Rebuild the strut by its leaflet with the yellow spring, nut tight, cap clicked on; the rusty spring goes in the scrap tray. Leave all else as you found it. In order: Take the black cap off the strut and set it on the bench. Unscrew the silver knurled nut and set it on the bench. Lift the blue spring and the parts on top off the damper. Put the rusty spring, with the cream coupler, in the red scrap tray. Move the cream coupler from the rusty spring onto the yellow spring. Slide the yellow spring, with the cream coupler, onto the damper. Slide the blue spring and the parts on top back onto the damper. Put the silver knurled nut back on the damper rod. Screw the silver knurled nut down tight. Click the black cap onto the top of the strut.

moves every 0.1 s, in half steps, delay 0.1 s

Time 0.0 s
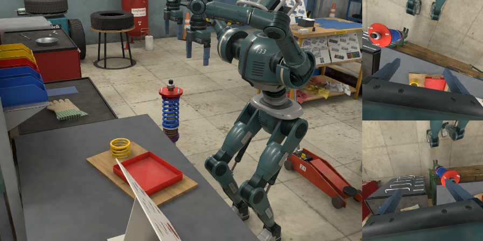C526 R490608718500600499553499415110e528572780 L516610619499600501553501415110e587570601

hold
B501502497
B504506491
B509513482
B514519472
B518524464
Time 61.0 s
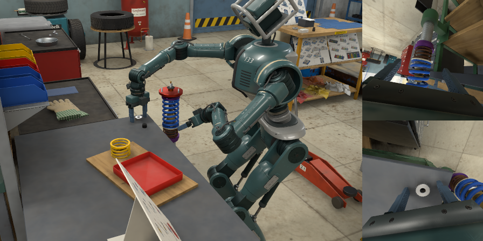C526 R450695657500600499568500573074e498624713 L506701655438559552435500424105e542663552

hold
hold
hold
hold
R500498500
R500490500
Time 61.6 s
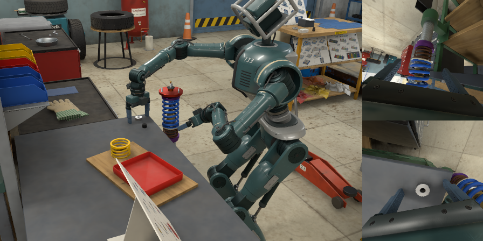C526 R450695657500600500568500573100e498624713 L506701655438559552435500424105e542664552

R498468501
R497448505497502500500
R493432516489506496500
R489424530479512491500
R484420540473514489500
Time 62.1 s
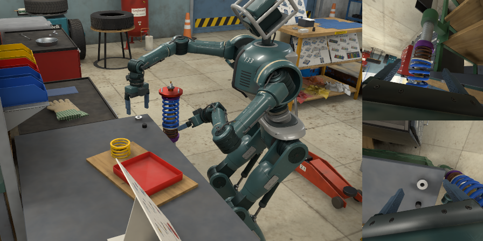C526 R449682660502600494570503571100e499619716 L506701655438559552435500424105e542663552

R486422546470514489500
R493432550470516489500
R500446552470516489500
R510464549468516490500
R516478544468514490500
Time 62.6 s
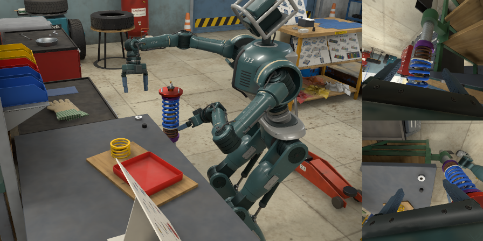C526 R447664673509593465581514557100e503616733 L506701655438559552435500424105e542663552

R521488540468514487500
R523498536468516487500
R525502536470516489500
R529506541470514489500
R533510543468514487500
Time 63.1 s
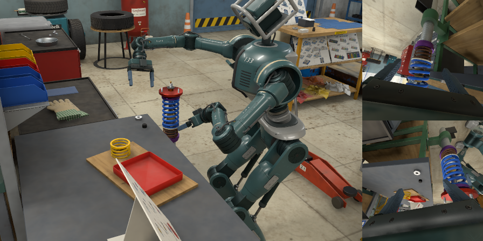C526 R453662684510577437590520539100e513622751 L506701655438559552435500424105e542663552

R535514541468514487500
R535514538468516490500
R537514537468516490500
R537512534470514489500
R535512528470514489500
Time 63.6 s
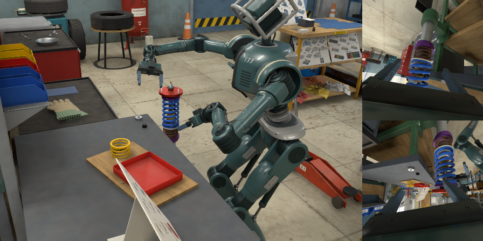C526 R463665695506554416596519519100e528630767 L506701655438559552435500424105e542663552

R532512523468514487500 L498502501
R537514516467514489500 L497504505
R550518510468514490500 L493508511
R564524501470516489500 L489512515
R570526483468516487500 L486514517
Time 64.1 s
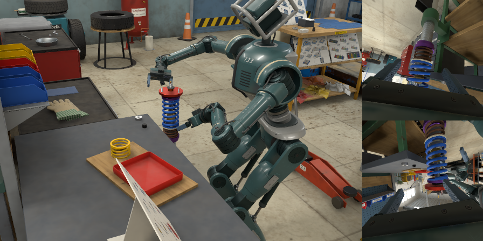C526 R475669700497526404599512500100e542632775 L505702657438559552435500424105e542664553

R566524470470514489500 L486514517
R558520467472512492500 L487514516
R546516471478510492500 L490510513
R530512480485506494500 L492506509
R518508487490504498500 L495504504
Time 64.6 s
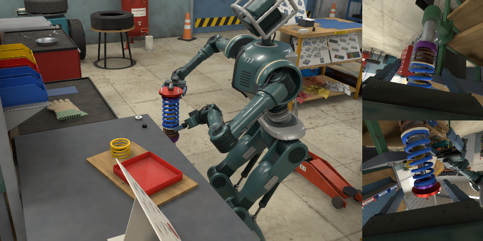C526 R490675693486503401599501486100e552632778 L501706661438559552435500424105e540666558

L498502501
R504500499
hold
R500500500
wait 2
R498498494
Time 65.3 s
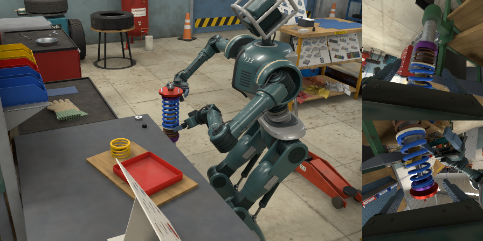C526 R492676692485500401599500485100e552632779 L501706662438559552435500424105e540666559

R495496488
R492494475
R488492461
R486494443
R484496432e465520483
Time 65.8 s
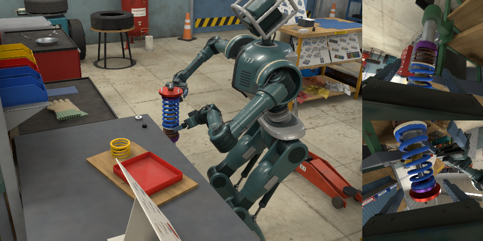C526 R490675686485500401599500485100e550634777 L501706662438559552435500424105e540666559

R486496434e463518481
R491498442
R494500458
R495500473
R497500484
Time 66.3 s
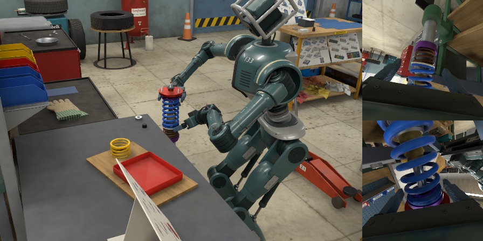C526 R487674670485500401599500485100e541640773 L501706661438559552435500424105e540666559

R499500490
hold
hold
R500500500500500500471
hold
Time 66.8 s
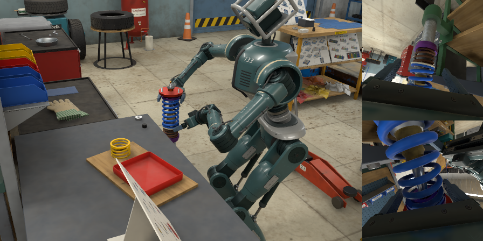C526 R486674668485500401599500485100e540641772 L501706662438559552435500424105e540666559

hold
hold
hold
hold
R498496501
R498490501
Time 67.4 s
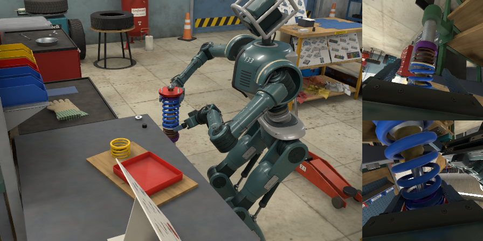C526 R487674668485500401599500485084e540641772 L501706661438559552435500424105e540666559

R498484501
R500478500
R502474499
R502472499
hold
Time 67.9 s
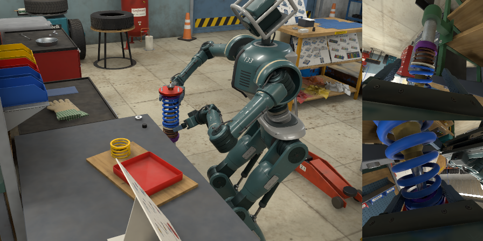C526 R487672668485502401599500485084e541640773 L501706662438559552435500424105e540666559

R502482499
R502484499
hold
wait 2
R502492499497500500500
R503490497
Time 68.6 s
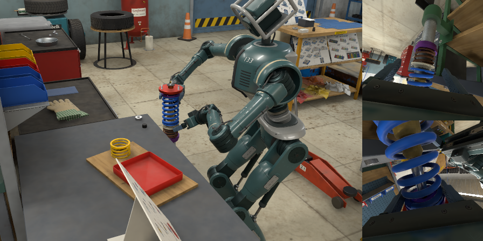C526 R487671668485501401599500485084e541639773 L501706662438559552435500424105e540666559

hold
hold
hold
R502488499
R502480499
R502468499
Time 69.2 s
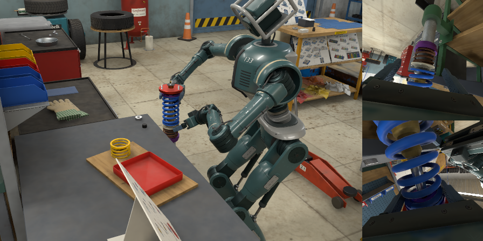C526 R487670667485501401599500485084e541639773 L501706662438559552435500424105e540666559

R502458499
R502452499500500503500
R500450500
R500450500
R502450499
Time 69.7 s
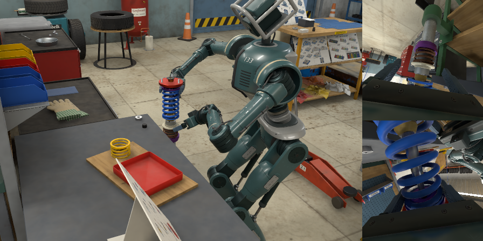C526 R487661667485501401599500485084e543635774 L501706662438559552435500424105e540666559

R500450500
R500448500
R500434500
R502416499
R502404499
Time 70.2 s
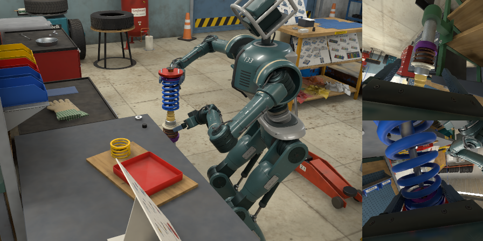C526 R487648667485501401599500485084e545631776 L501706662438559552435500424105e540666559

R500400500
R498398501
R500398500 L500500500
R498398501 L497502503
R496402508 L491506508
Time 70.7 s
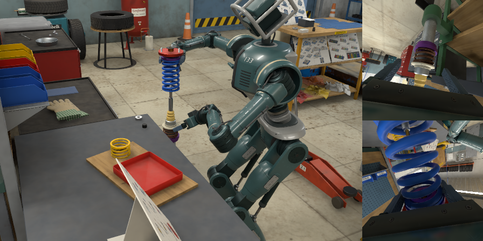C526 R487623667485501401599500485084e546625777 L501706662438559552435500424105e540666559

R483428535 L481514511
R470458564 L472520516
R460480583 L463526524e485502529
R460490586 L459532529e484502534
R462492582 L464530528
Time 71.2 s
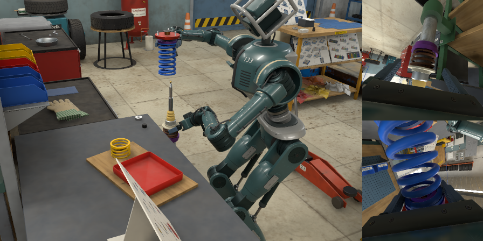C526 R482609679486501401599500486084e549623778 L494711665439559552435500424105e538667564

R465492577 L471526525
R470492564 L479520518
R476490549 L488514513
R485490531 L492508506
R493490519 L495504504
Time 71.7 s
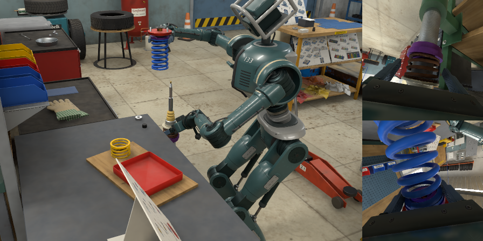C526 R473609699486501401599500486084e550623778 L486718672439559552435500424105e536669572

R496490508
hold
hold
hold
R504490499500500500500
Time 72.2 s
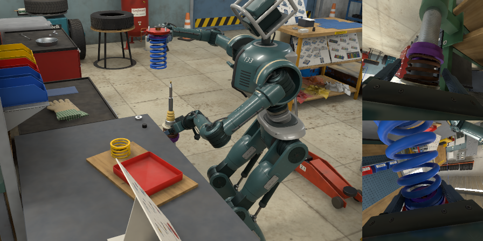C526 R471609702485500401599501485084e550623778 L486719672439559552435500424105e536669572

L500498500
L500498500500500500465
hold
hold
hold
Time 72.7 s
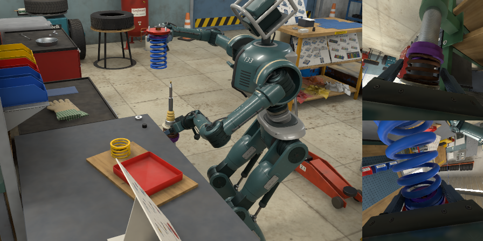C526 R471609702485501401599500485084e550623778 L485719672439559552435500424091e536669573

hold
hold
hold
L502498499501500502492
L502496499
L503490500500500500500
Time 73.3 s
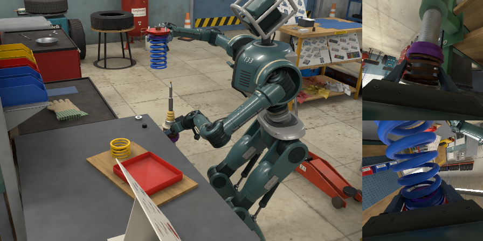C526 R471609702485501401599500485084e550623778 L485719672439559553435500424077e536669572

L503480500
L502466499
L502454499
L500438500e479466491
L501422502e474456491
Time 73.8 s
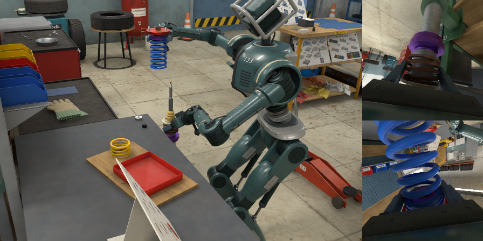C526 R471609702485501401599500485084e550623778 L485709672439559552435500424077e533664571

L502410499e474450491
L502402499e475448492
L502396499e475442495
L502394499
L502392499
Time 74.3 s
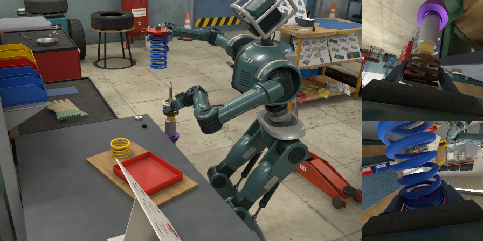C526 R471609702485501401599500485084e550623778 L486685672439559553435500424077e527653569

L502392499498500501500
L500392500e481434503
L500394500e484430503
L503394500e488434505
L500404484501498502500e496444495
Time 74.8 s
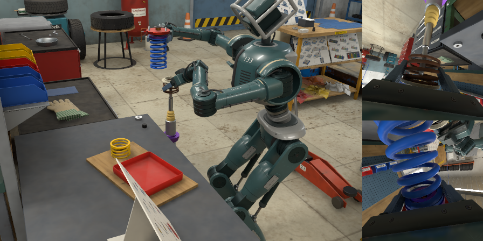C526 R471609702485501401599500485084e550623778 L485655672439559552435500424077e522635569

L495420457501492502500e505452472
Re499502498 L491446427500486500500
L488476405500482500500
L488498395501480502500
L488510390500478500500
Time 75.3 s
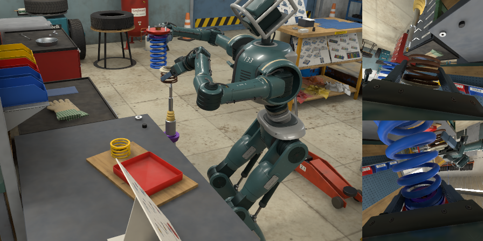C526 R471609702485501401599500485084e550623778 L483641655433559545444500417077e525624560

L486512391500476500500
L488516393500474500500
L488518393500474500500
L488518393500476500500e556510439
Re500498500 L488518393500478503500e562506440
